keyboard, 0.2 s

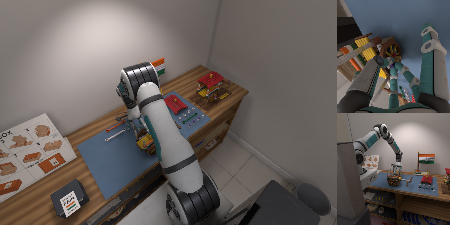R -161 790 584, 30 89 -35, 52 15 84, 7, tips 0 -11 147, 92 -30 144, 7 8 147, -8 11 146, -93 -30 144. Base. Camera 887, 0 74 67, 100 0 0

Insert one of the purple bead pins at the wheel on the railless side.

> x7
